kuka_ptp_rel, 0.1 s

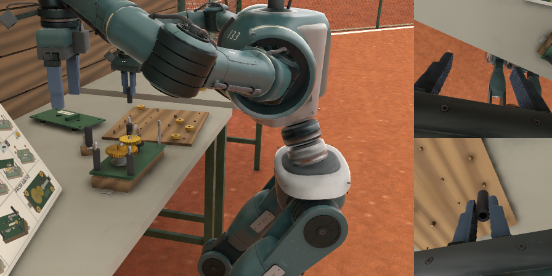R joints 99 68 -107 81 -85 82 -59, 477 -466 109, 0 0 -100, 95 -33 0, 17. L joints 119 62 -93 101 -72 109 -139, 417 322 317, 0 0 -100, 0 -100 0, 80. Torso joints 347. Base. Camera 118 1154 559, 5 -93 -35, -100 -6 2

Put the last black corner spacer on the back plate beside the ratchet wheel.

R: PTP_REL {A1 0.93, A2 0.24, A3 2.18, A4 1.46, A5 -0.08, A6 3.23, A7 -2.64}
R: GRIP(0.0)
L: PTP_REL {A1 -0.06, A2 0.02, A3 -0.03, A4 0.06, A5 -0.04, A6 -0.08, A7 0.01}
